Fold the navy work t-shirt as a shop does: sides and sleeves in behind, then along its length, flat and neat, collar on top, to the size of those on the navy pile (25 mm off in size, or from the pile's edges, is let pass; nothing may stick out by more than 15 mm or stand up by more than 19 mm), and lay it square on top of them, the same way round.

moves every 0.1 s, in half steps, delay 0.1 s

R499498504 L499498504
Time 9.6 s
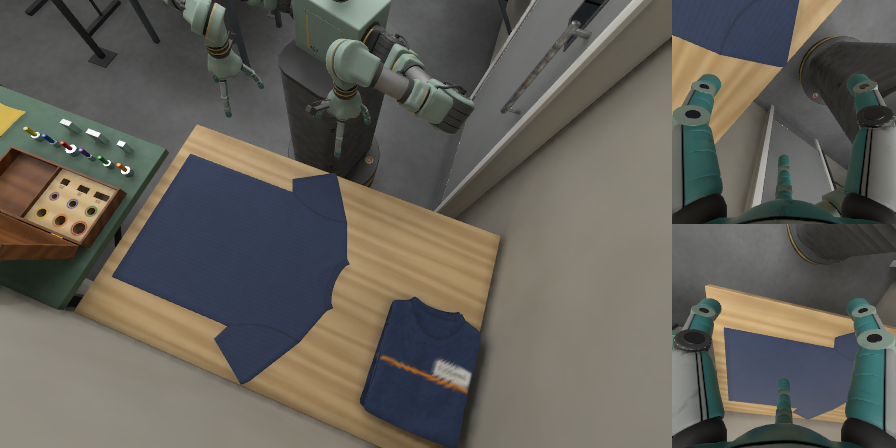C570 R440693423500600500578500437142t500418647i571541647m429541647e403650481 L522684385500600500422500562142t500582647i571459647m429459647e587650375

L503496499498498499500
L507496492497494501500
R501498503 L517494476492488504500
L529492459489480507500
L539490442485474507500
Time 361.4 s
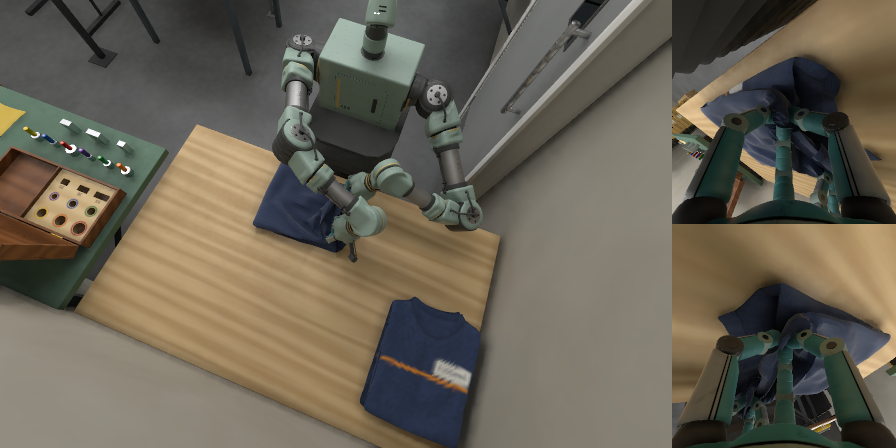C570 R519742323466593514414463534002t500488645i507505643m494505643e490668362 L529741360456588517582547468004t500511645i508495644m492495644e616715331

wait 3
R499496504
hold
Rt500507497i494496496 L501496503499500497500t500493497m508505496
R502498501498500495500t500501499i500499499m499499499 L504496501497500490500t500499499i498502498m502501499
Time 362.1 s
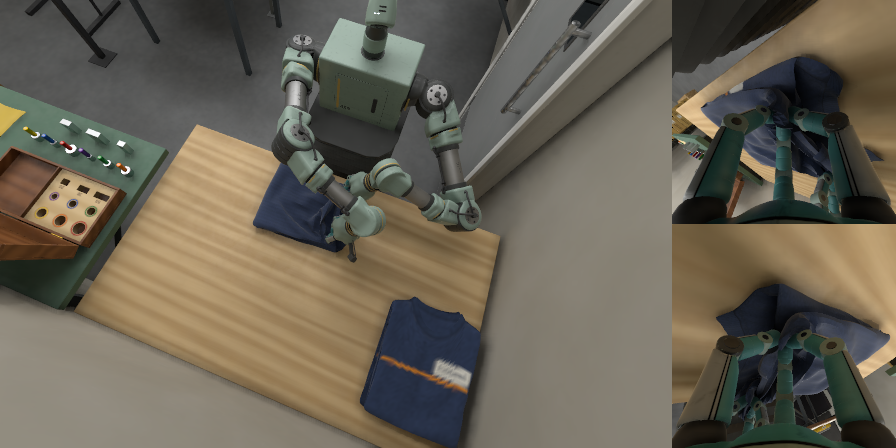C570 R518742323466593514414463534002t500488645i507505643m494505643e489667362 L529741360456588517582547468004t500511645i508495644m492495644e616715331

R506498500494500487500t500494501i508504502m491504502 L506496500493500483500t500506501i506497501m494497501
R509498499492500480500t500482502i519510504m480510504 L509498499490500473500t500518501i517491502m483490502
R514498496490500475500t500490502i513506504m487506504 L512498496487500470500t500510502i510495503m489494503
R521498495490500475500t500487501i514507502m485508502 L522500493488500468500t500513501i513493502m487493502
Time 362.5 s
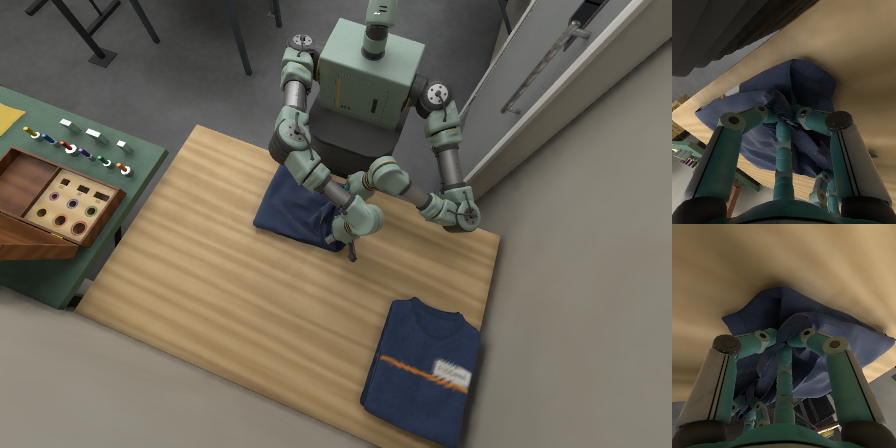C570 R520742322474596510411472536031t500475647i520512646m481511646e484668363 L531741359468594513587535466029t500524646i519489646m481489646e610709327

R531498490491500476500t500491500i510505500m490506500 L531500490489500471500t500510501i511494501m489494501
R543498487493500478500 L541498487490500473500t500509500m491495500
R548496485494500481500 L548496485491500476500
R551492482493500483500m498501500 L550492484491500478500
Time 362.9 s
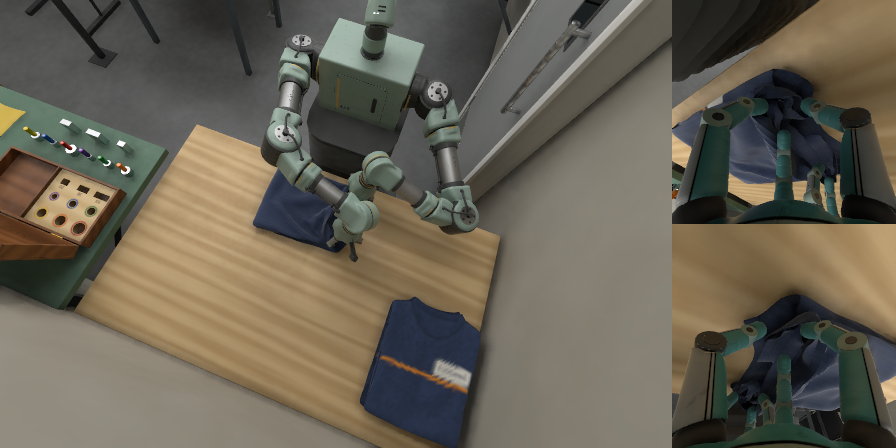C570 R525743320486599506408484536049t500467647i528516646m472517646e482671362 L536741357481598508591520464049t500533647i528484647m472484647e608702325

R549482481493500483500t500498500i503502500m498501500 L550484484492500480500t500503500i503498500m497499500
R545468480493500485500t500498500m498501500 L548470485493500483500m498499500
R539452480494500487500t500496500i503502500m496502500 L541456487493500483500t500504500i503498500m497498500
R527440482494500487500 L531446490493500483500
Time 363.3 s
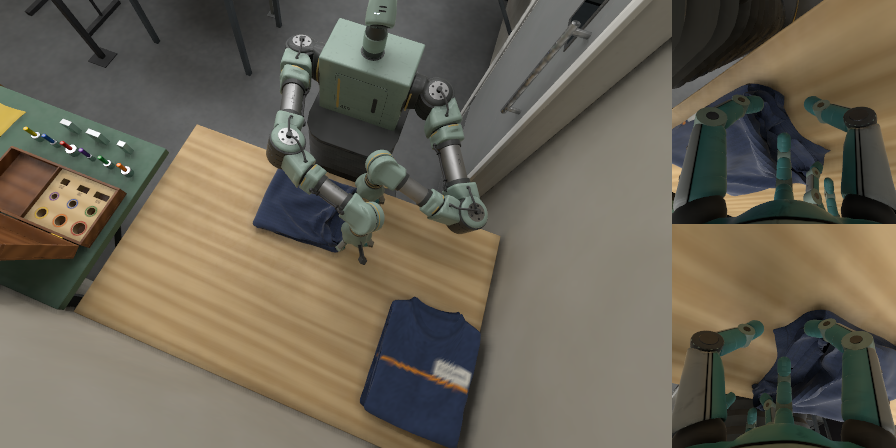C570 R534740316495600502407494537055t500465647i531518647m470518646e485671362 L545739354492600503593509464055t500536647i531482647m469483647e612694324

R519440488495500490500m498501500 L519446494493500485500
R507452492 L509456499
R503468497 L504470501
R500482500 L501484503501500498500
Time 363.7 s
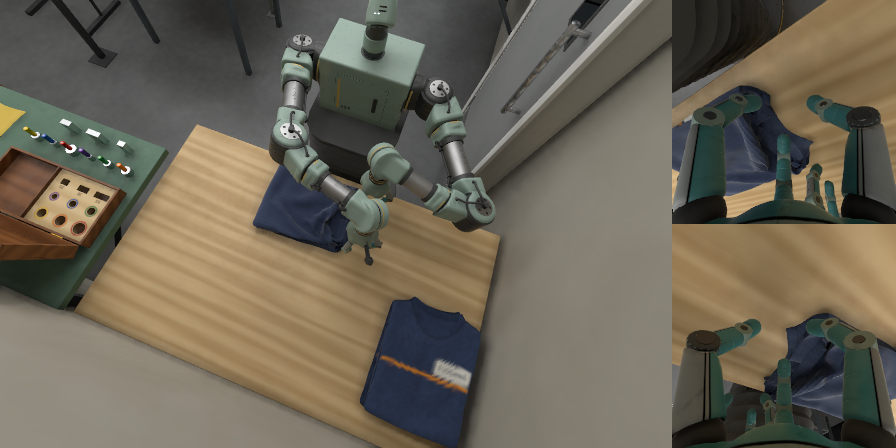C570 R537731314500600500407500537059t500462647i532519647m467519646e486667363 L549731352500600500593500464059t500538647i533481647m468481647e610686323

hold
L499496502
hold
hold
